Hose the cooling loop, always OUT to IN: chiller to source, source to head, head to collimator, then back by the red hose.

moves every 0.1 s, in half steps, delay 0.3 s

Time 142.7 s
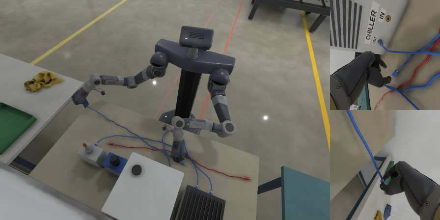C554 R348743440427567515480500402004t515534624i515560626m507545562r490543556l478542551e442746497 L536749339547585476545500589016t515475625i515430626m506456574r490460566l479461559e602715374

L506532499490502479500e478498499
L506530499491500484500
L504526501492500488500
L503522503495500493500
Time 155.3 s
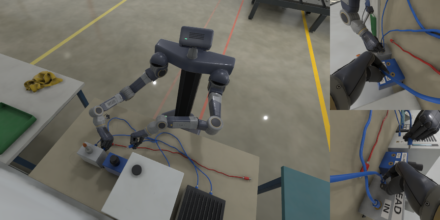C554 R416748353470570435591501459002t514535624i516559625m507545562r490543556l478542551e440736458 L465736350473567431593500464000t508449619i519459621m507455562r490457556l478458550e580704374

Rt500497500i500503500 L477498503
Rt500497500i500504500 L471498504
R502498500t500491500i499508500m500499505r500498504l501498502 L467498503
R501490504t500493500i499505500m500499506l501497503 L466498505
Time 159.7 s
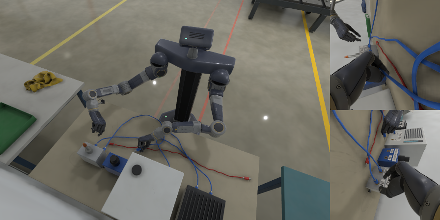C554 R403734373466572439587500451016t515525624i515568625m507543574r490540566l478539559e435732468 L474758354473567431593500464000t508449619i519459621m507455562r490457556l478458550e589717374

hold
hold
hold
Lt508502501i500497501m500500501r500500501l500500501
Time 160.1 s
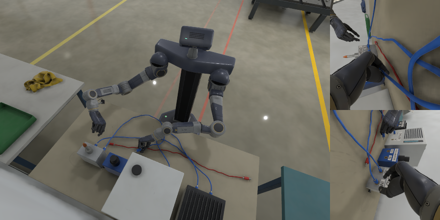C554 R403734373466572439587500451016t515525624i515568625m507543574r490540566l478539559e435732468 L474759353473567431593500464000t508449619i519459620m507455562r490457556l478458550e590717375

Lt507515504i498484504m500499503r500501502
Lt504529505i496469505m500500507r500501505l501502505
Lt503533505i496465505m500501507r500502506l501503508
Lt505530504i497468504r500501504
Lt504513501i499488500m500500503r500500502
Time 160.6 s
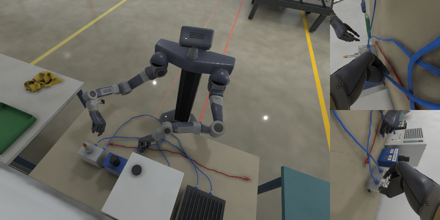C554 R403734373466572439587500451016t515525624i515568625m507543574r490540566l478539559e435732468 L474759353473567431593500464000t508451619i519457620m507455564r490458557l478458551e590717375

Lm500501504r500500502
hold
Lr500500502
Lr500500502
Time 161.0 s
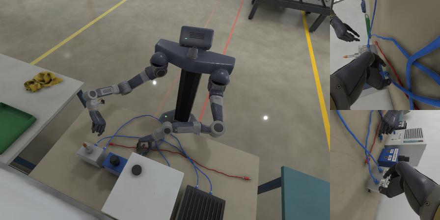C554 R403734373466572439587500451016t515525624i515568625m507543574r490540566l478539559e435732468 L474759353473567431593500464030t514484624i515422625m507456571r490459562l479461559e590717375

hold
Lr500501501
Lr500501501
hold
hold
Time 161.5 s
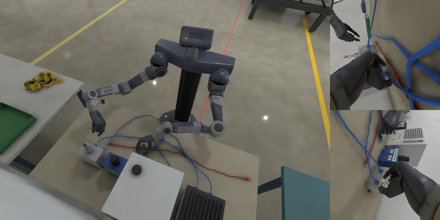C554 R403734373466572439587500451016t515525624i515568625m507543574r490540566l478539559e435732468 L474759353473567431593500464029t515484625i515422625m507457574r490460566l479461559e590717375

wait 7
L502490500502502500500
L502474498505504497500
L503464497511504494500
L500462498518506492500
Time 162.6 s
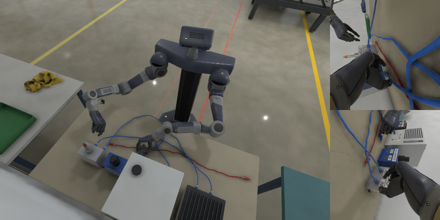C554 R403734373466572439587500451016t515525624i515568625m507543574r490540566l478539559e435732468 L474759353473567431593500464029t515484625i515422625m507457574r490460566l479461559e590716374

L499466496523510489500
L497470495525510489500e482464498
L497474497523510491500
L498478498520508492500
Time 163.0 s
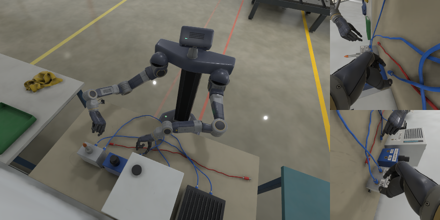C554 R403734373466572439587500451016t515525624i515568625m507543574r490540566l478539559e435732468 L474752353474575439591499460029t515484625i515422625m507457574r490460566l479461559e588706373

L500484500518506494500
L500490500513506495500
L500494500507504495500
L502496502505502497500
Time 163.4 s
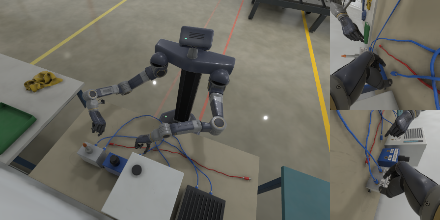C554 R403734373466572439587500451016t515525624i515568625m507543574r490540566l478539559e435732468 L473747352476586454588500453029t515484625i515422625m507457574r490460566l479461559e584704373

hold
hold
L502498500
hold
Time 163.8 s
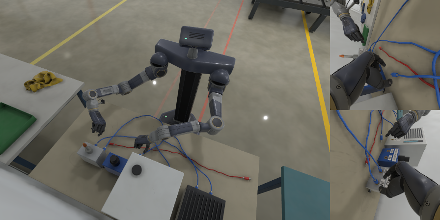C554 R403734373466572439587500451016t515525624i515568625m507543574r490540566l478539559e435732468 L473746352478589460587500451029t515484625i515422625m507457574r490460566l479461559e582704373

hold
L504498499500508502500t499495500i500505500
L505498497497516503500
L506500493497522503500t500495500
L506500493497526503500t500495500i500504500
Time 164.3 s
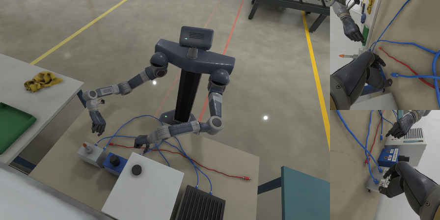C554 R403734373466572439587500451016t515525624i515568625m507543574r490540566l478539559e435732468 L473746352476589461586500449028t515483625i515423625m507457574r490460566l479461559e581704373

L506498493495530505500t500496500i500504500
L506498493495532505500t500496500i500504500
L506500491495532505500t501493499i501506499r500500499
L504500491495532505500t500498500i500502500r499500500e476500507
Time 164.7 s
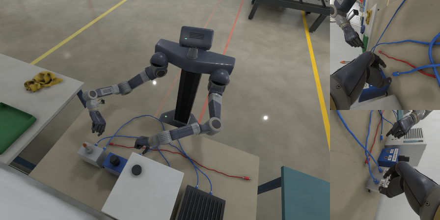C554 R403734373466572439587500451016t515525624i515568625m507543574r490540566l478539559e435732468 L473746350466587464574501433019t515477625i515429625m507457574r490460566l479461559e580708374

L504502491494532507500t501491498i501508498m500500499r500500499
L504504491492530509500t500502500i500499501m500500501r500500501
L503518495488520516500
L503532497487510522500i499496501
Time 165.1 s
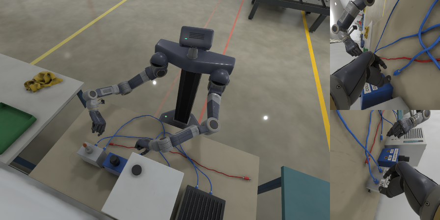C554 R403734373466572439587500451016t515525624i515568625m507543574r490540566l478539559e435732468 L473746348454584470555501417012t515472624i515433625m507457574r490460566l479461559e576710375

L503540497487504522500
L502542500490500518500
L503538503493500515500
L503530503496500509500e511522506
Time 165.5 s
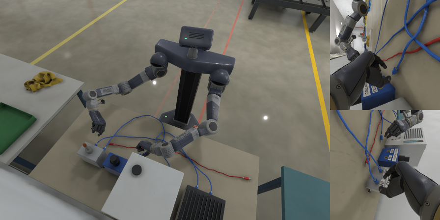C554 R403734373466572439587500451016t515525624i515568625m507543574r490540566l478539559e435732468 L473753347440574469546500411015t515474624i515432625m507457575r490460566l479461559e579718377

L502522500497500505500e503512505
L502512502
L503506503
hold
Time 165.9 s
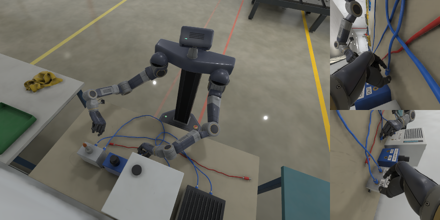C554 R403734373466572439587500451016t515525624i515568625m507543574r490540566l478539559e435732468 L472759347434567466547500411015t515474624i515432625m507457575r490460566l479461559e582724378

hold
L502500502t501495500i500504500
L502498502
Li501505500
L504496501t501496500i501505500
Lt501497500i501505500
